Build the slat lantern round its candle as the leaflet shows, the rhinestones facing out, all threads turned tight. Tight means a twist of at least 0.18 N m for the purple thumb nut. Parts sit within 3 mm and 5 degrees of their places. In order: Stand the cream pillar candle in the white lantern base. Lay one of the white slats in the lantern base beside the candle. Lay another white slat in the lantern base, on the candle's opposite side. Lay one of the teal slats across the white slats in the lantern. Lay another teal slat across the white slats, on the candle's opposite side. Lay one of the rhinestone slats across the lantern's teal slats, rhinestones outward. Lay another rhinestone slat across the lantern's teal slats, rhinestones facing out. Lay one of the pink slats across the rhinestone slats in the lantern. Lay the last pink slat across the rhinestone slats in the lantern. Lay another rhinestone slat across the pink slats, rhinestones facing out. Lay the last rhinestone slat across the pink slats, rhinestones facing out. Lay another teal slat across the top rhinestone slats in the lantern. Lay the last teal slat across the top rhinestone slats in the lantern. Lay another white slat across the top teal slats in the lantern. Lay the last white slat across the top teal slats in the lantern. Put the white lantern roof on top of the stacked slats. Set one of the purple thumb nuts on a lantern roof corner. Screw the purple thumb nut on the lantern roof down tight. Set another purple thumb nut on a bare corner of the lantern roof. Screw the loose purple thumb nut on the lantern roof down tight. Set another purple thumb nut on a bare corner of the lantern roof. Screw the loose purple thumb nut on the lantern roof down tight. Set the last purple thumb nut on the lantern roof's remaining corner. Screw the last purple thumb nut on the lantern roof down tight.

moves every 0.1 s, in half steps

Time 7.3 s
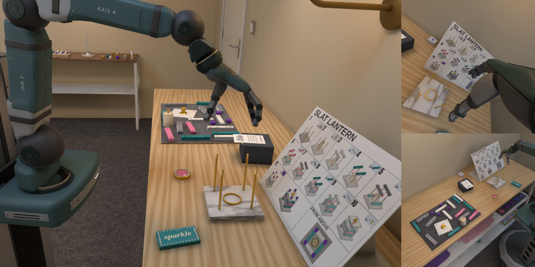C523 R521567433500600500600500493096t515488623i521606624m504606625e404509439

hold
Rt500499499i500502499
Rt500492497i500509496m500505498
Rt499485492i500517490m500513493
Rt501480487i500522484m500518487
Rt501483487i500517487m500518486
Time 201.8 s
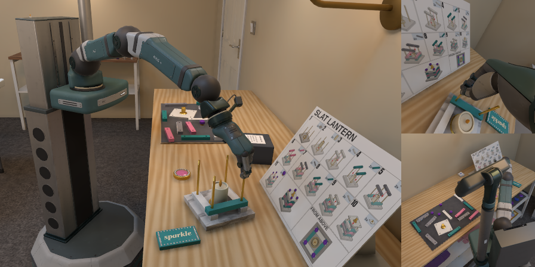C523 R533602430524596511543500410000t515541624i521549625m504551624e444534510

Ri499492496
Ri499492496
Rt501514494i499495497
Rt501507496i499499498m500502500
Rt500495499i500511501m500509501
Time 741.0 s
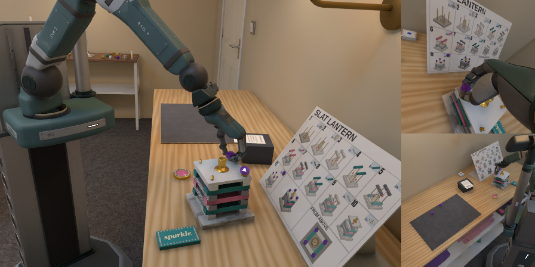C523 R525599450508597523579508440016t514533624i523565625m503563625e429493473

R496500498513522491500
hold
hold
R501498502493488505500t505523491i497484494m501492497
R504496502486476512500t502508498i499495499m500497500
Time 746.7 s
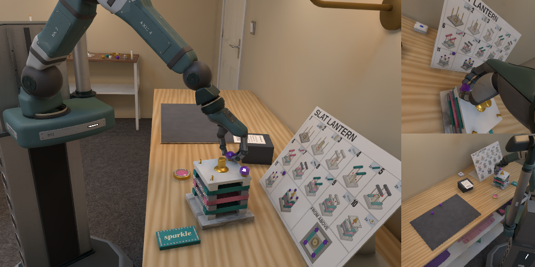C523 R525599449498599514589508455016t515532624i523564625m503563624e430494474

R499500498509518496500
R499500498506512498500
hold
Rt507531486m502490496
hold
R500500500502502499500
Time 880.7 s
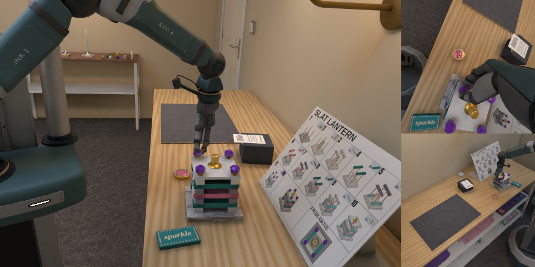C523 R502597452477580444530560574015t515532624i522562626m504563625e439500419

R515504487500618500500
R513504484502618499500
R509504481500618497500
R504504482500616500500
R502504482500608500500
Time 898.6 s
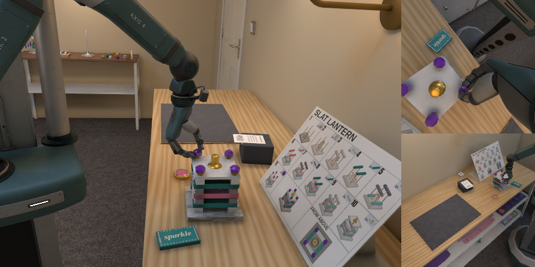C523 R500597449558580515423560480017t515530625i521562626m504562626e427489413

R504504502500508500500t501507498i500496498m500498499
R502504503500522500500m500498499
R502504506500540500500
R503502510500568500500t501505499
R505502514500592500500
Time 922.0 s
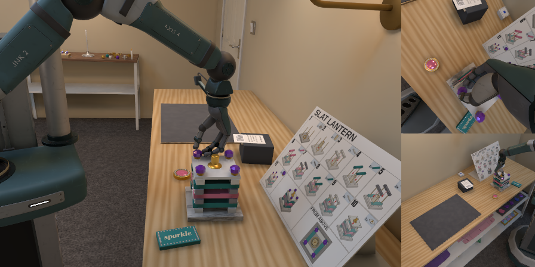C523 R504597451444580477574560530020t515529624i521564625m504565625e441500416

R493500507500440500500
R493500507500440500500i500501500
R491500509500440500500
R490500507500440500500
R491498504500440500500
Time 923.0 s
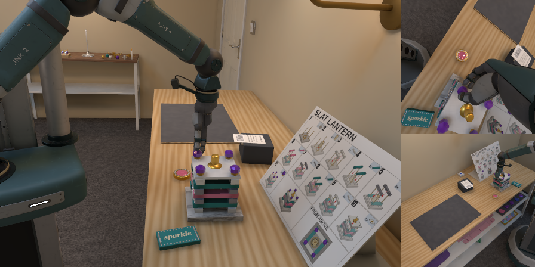C523 R502597453497580440505560580022t515529625i521565625m504566625e437499420

R485500496500416500500
R483500493500398500500
R483498490500388500500
R485498486498388501500
R490500483498388501500
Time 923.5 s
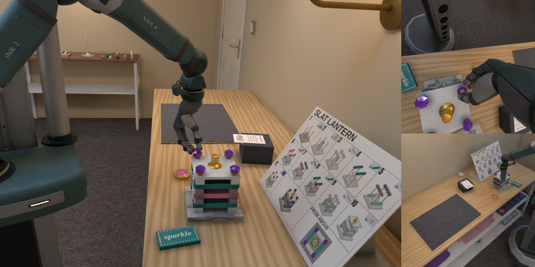C523 R500597451546580461439560551022t515529625i521565625m504566625e430493418

R493500480500390500500
R496500481500394500500
R498500484500402500500
R500500490500438500500
hold
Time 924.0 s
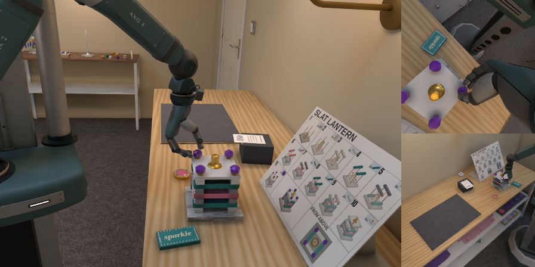C523 R499597449560580511422561486022t515529625i521565625m504566625e426489413

R500500500
hold
Rt500506500i500497501m500495500
R503504500
R507506500t500506500i500495500m500495500
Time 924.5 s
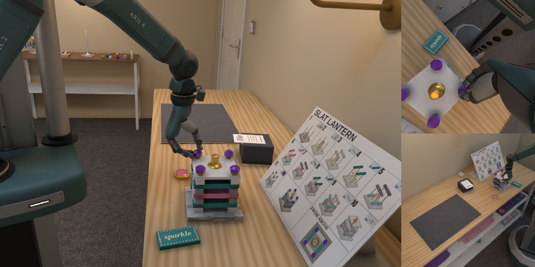C523 R500597449559580511422560486014t515533625i521563626m504562625e426489414

R506506498t500506500i500493500m500495500
Rt500504499i500496499m501498500
R507506500500504500500t501507497i500495498m501498499
R507506503500510500500
R507504503500522500500
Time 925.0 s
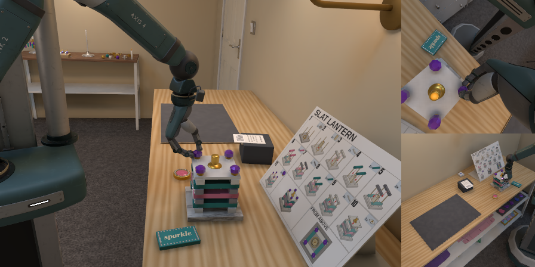C523 R500597449560580508421560489013t515534624i521561625m504562625e427490414

R506504505500540500500
R507504510500566500500
R506504513500586500500m500496499
R509504513500598500500
R511504512500602500500
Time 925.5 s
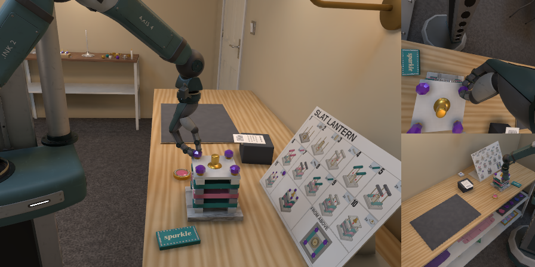C523 R500597451550580467433560543012t515535624i522561625m504563626e430493417

R514504510502604499500
R516504508502606499500
R518504504500608500500
R518504502500608500500
R518504497500610500500
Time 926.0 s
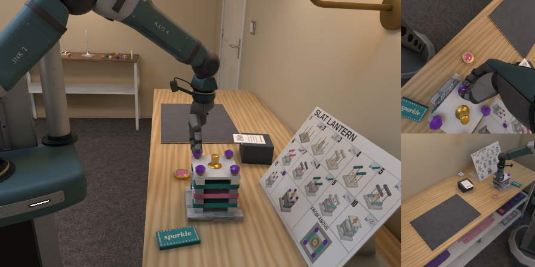C523 R502597452501580440499560580011t515535624i522561625m504562626e436498420

R517504493502612499500
R516504491500612500500
R514504488500604500500
R507504490500566500500
hold
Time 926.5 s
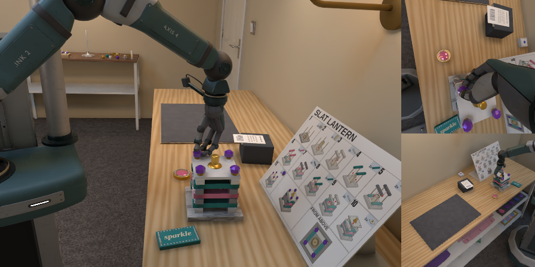C523 R503597452457580458557560556011t515535624i522561625m504562626e440501418

R498504497500506500500
hold
hold
R499500498500500500500t501503499i499497499
R499498498t500501500i500499500m500499500
R500496500t500499500i500501500m500501500
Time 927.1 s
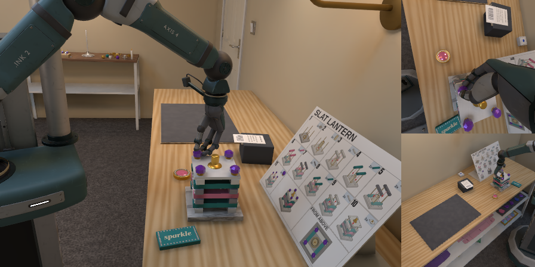C523 R503597452457580458557560556011t515535624i521561625m504562626e440500418

R501496502t500496500i500503500m500504500
Rt500494500i500505500m500506500
Rt500490500i500509500m500509500
Rt500491501
R500498500
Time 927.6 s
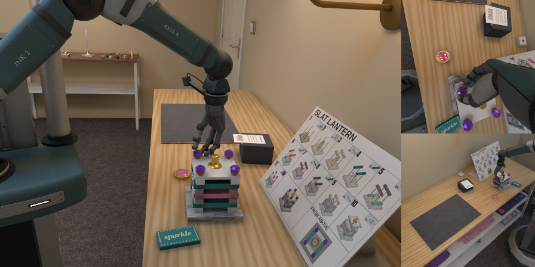C523 R504597452457580458557560556031t515525624i521570625m504571626e440501418

hold
R500498500500498497500t500498500
R496486498508486484500
R489476495514474468500
R483482493519466454500
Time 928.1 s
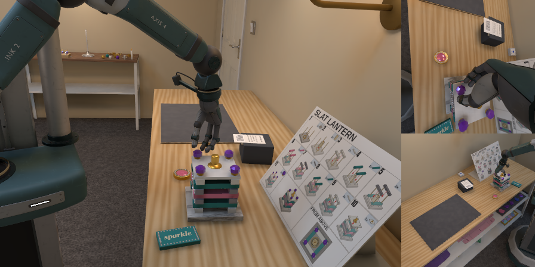C523 R503594451476588460558546567034t515522624i522571625m504572626e434495415

R481496491519460444500
R481506491515458438500
R481512491512460437500
R484520494507472451500
R490528497505484469500
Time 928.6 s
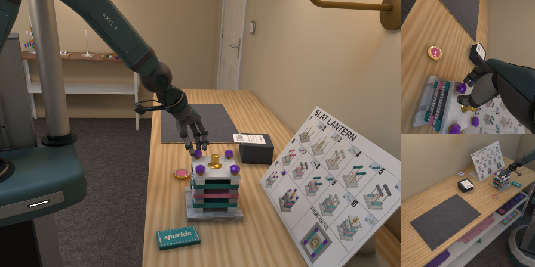C523 R501597450534590471546511588034t515522624i521571625m504572626e418484407

R497522500502492486500
R500508500
R500500500500500500500
hold
Rt500505500i500495500m501494500
hold
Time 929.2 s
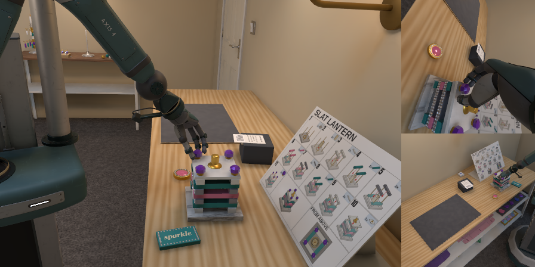C523 R501599450537589472545509589032t515523624i521570625m504571626e418484408

Rt500505500i500495500m500494500
Rt500504500i499500500m500494500
Rt500504500m500499500
Rt500504500i500501500m500500499
Rt500504500
Rt500504499i500495499m500495499
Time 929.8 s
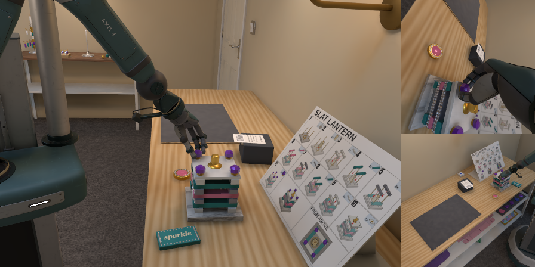C523 R501599450537589472545509589022t515531625i521569626m504567626e418484408

Rt501514496i499488497m500491498
Rt503524490i499481494m500488496
hold
Rt502521492i499485495m501491496
hold
hold
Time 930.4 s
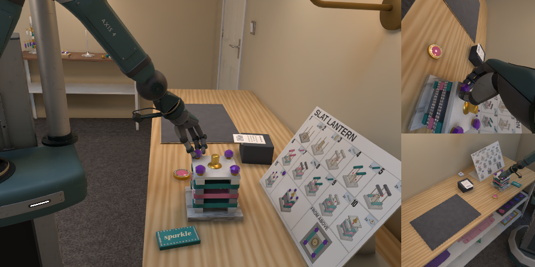C523 R501599450537589472545509589018t515532624i521566625m504564625e418484408

R503498498508516511500t502523491i500485495
R506498498513532522500t502521492
R506498498516536526500
R505498497516536523500i499486496
R503498498517538520500m501493498
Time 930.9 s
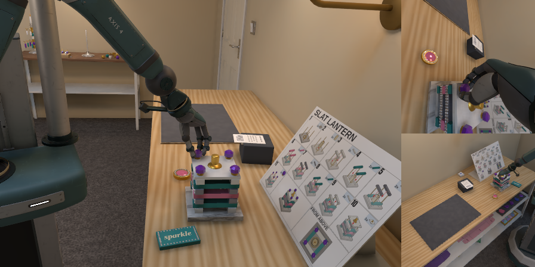C523 R501599450515596476565509576018t515532624i522566625m504563625e420485408

R503498498517538517500
R503498498518536514500t503523491i499485495m500492497
R502498496516534513500t503521492i499486495
R503498498510522507500t504521492m500493497
R502498499
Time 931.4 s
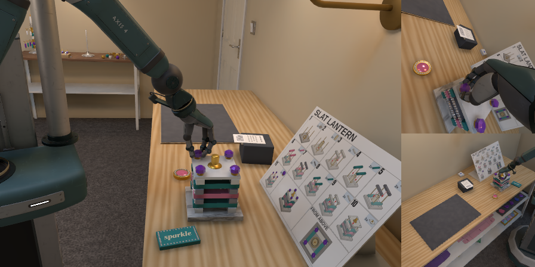C523 R501599450497599488583509555017t513532624i522565625m504563625e422486408

Rt505524491i498484495m501492498
Rt506527489i498482494m501491497
Rt506530487i498480493m501490497
R500498500504508502500
R502498499508516504500
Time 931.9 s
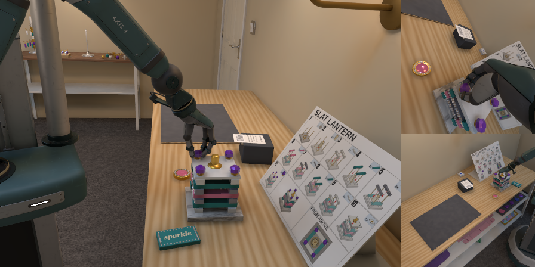C523 R501599450497599490585508553017t514532624i521565625m504563625e422486408

R500498497509518506500t507530486
R500498497509518506500
R500498497509520506500
R500498497511520505500
R502498499511518505500
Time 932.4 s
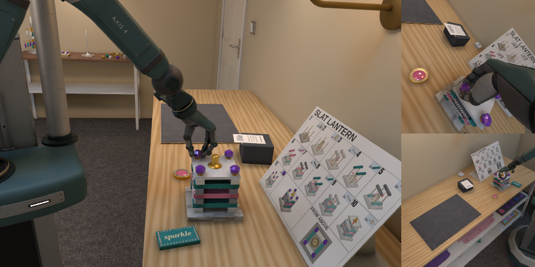C523 R502599450491600500592508538017t514532623i521565625m504563625e422485407

R500498500511518505500
R500498497511518505500
R500500497510518503500
R500500500507512503500
R500498500
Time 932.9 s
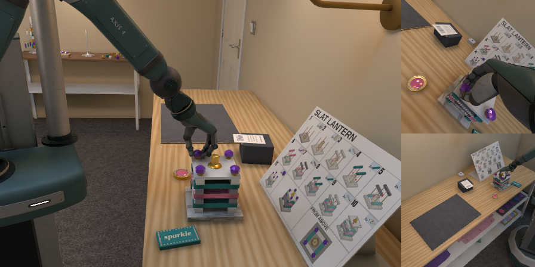C523 R502599449489599510597508525017t514532623i521565625m504563625e421485407

hold
hold
R500498500504508502500
R499500498510514503500t508530486
R499500498511518502500
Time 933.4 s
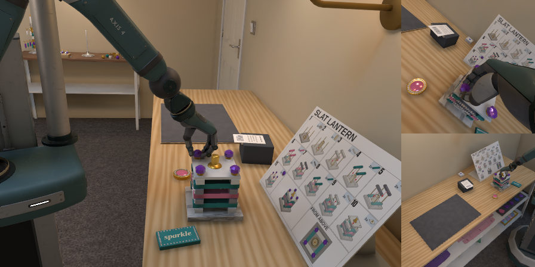C523 R502599449489598515598508519017t513532623i521565625m504563625e421485406

R499500498511518502500
R499500498512518504500
R499500498512518504500
R499500498511518502500
R499500498511518502500t510530486
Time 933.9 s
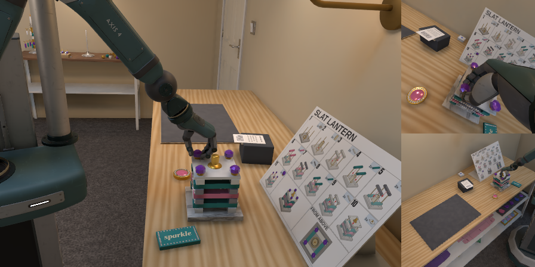C523 R502599449491596527600508504017t513532623i521565625m504563625e421485406

R499500498508512501500
hold
hold
R498496504493488500500t508524491i499485494m500493497
R497494507483476500500t503508498i500495499m500497499
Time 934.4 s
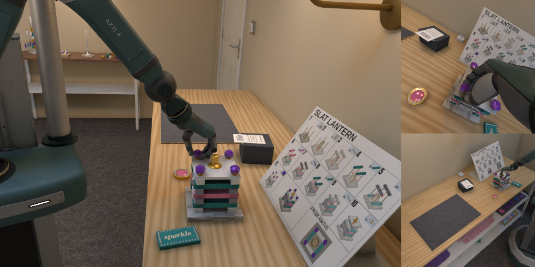C523 R501599449490597524599508506017t514532623i521566625m504563625e420485406

R497494507480470500500t500499500i500501500m500501500
R497496507482470498500t499497500i500503500m500503500
R497496507482470496500t499495500i500504500m500505500
R496498505482468496500t500491500i500506500m500507500
R496500505478460493500t501493501m500507500
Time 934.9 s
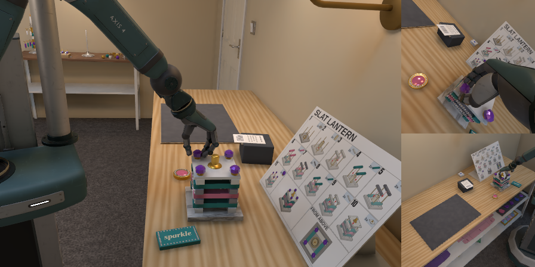C523 R501598450490599503594509533031t514525624i521572626m504570625e421485407

R496500505475450489500i500501500m500503500
R496500505472446485500i500498500
R495500506473446483500t501500500m500499500
R493502505475446479500
R492502503474444474500
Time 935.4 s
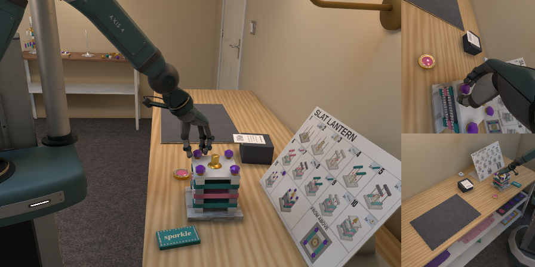C523 R501599450512597478568508573034t515522624i521571626m504572625e420485408

R491502501475444469500
R491502501477448465500
R494502502487468478500
hold
R500500500499498498500
